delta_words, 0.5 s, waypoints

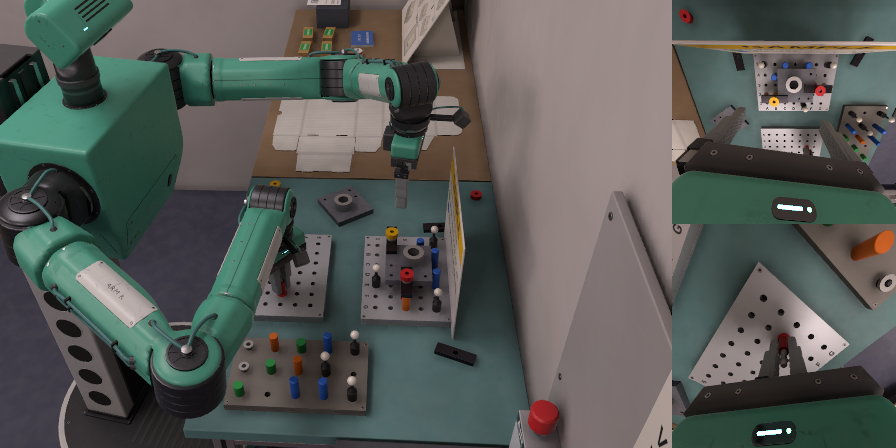R -140 982 936, 0 100 1, -70 0 -72, 13. L 111 788 1011, 0 100 0, -24 0 -97, 110. Camera 1886, -2 66 75, 100 3 0

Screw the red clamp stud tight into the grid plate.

R near 1 tipnear 1 cw 65 close 13 L right 0
